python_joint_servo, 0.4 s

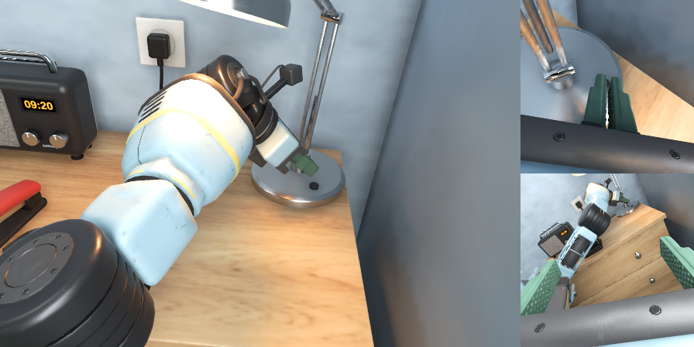R joints 103 38 -17 123 -71 63 19, 415 -94 230, 13 99 -7, 94 -14 -31, 110. L joints 146 6 87 76 110 72 117, 591 682 67, 65 31 -69, 42 -91 -1, 5. Torso joints 267. Camera 530 141 429, -2 81 -58, 100 7 6
right.servo_j([1.799, 0.655, -0.289, 2.140, -1.244, 1.093, 0.334])
right.gripper.move(0.110)
left.servo_j([2.553, 0.108, 1.514, 1.321, 1.921, 1.257, 2.038])
left.gripper.move(0.005)
torso.move(0.267)

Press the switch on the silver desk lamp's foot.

left.servo_j([2.645, -0.018, 1.440, 1.639, 1.863, 1.395, 1.869])
left.gripper.move(0.073)
